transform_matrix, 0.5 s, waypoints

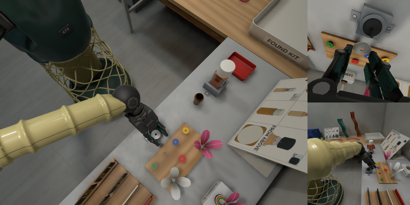R 773 -55 95, 53 0 -85, 1 100 1, 38. Camera 860 -122 784, -26 22 -94, 74 67 -5
matrix: -0.846 0.013 0.533 0.773 0.015 1.000 -0.001 -0.055 -0.533 0.007 -0.846 0.095; gripper: 0.038

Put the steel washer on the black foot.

matrix: -0.847 0.014 0.531 0.746 0.018 1.000 0.002 -0.046 -0.531 0.012 -0.847 0.092; gripper: 0.034
